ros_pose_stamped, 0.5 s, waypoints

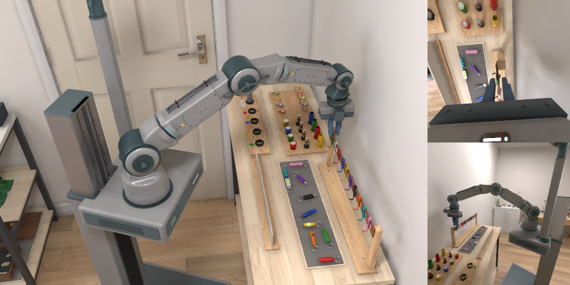R 596 417 205, 1 0 -100, 92 38 1, 14. Base. Camera 685 -926 1218, -30 73 -62, 94 32 -7
pose: {position: {x: 0.5960, y: 0.4166, z: 0.2052}, orientation: {x: 0.555, y: 0.832, z: 0.004, w: 0.002}}
gripper: {position: 0.0142}
base: {forward: 0.0000, left: 0.0000, turn_left: 0.000}

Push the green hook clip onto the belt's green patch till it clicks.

pose: {position: {x: 0.5957, y: 0.4157, z: 0.2186}, orientation: {x: 0.553, y: 0.833, z: 0.000, w: -0.002}}
gripper: {position: 0.0002}
base: {forward: 0.0002, left: 0.0000, turn_left: 0.000}
